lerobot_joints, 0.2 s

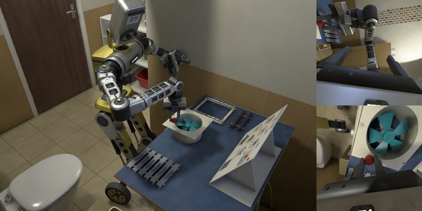R joints 87 51 -83 110 -91 95 -49, 418 -208 976, 0 -1 -100, 95 31 0, 27. L joints 49 36 -47 130 -81 33 47, 318 -64 1164, -1 -100 2, -34 3 94, 110. Torso joints 415. Base. Camera 722 -1214 1810, -30 76 -58, 94 35 -1
{"right_j1.pos": 86.6, "right_j2.pos": 50.8, "right_j3.pos": -82.9, "right_j4.pos": 109.7, "right_j5.pos": -90.8, "right_j6.pos": 95.3, "right_j7.pos": -49.2, "right_grip.pos": 24, "left_j1.pos": 48.7, "left_j2.pos": 35.7, "left_j3.pos": -47.0, "left_j4.pos": 130.0, "left_j5.pos": -80.9, "left_j6.pos": 32.9, "left_j7.pos": 47.5, "left_grip.pos": 100, "t1.pos": 415.5, "forward.pos": 0.0, "left.pos": 0.0, "turn_left.pos": 0.0}

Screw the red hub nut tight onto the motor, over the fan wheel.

{"right_j1.pos": 86.5, "right_j2.pos": 46.6, "right_j3.pos": -83.1, "right_j4.pos": 105.4, "right_j5.pos": -91.5, "right_j6.pos": 95.2, "right_j7.pos": -58.2, "right_grip.pos": 21, "left_j1.pos": 48.3, "left_j2.pos": 35.9, "left_j3.pos": -46.6, "left_j4.pos": 129.7, "left_j5.pos": -79.9, "left_j6.pos": 33.1, "left_j7.pos": 46.4, "left_grip.pos": 100, "t1.pos": 415.6, "forward.pos": 0.1, "left.pos": 0.0, "turn_left.pos": 0.0}
